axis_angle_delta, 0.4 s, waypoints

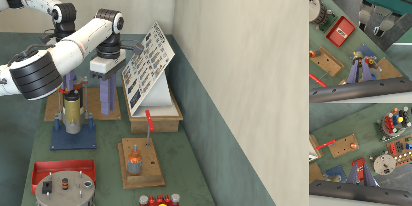R 411 -346 290, 0 0 -100, -82 -57 0, 19. L 404 -61 239, -1 0 -100, -45 89 0, 13. Base. Camera -68 -1226 846, 52 71 -47, 82 -56 7

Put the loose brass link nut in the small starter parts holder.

right position: 0.0 0.0 0.0
left position: 0.0 0.0 0.0; rotation: 0.01 0.00 1.00 51.4; gripper: 0.0
base: 0.0 0.0 0.0
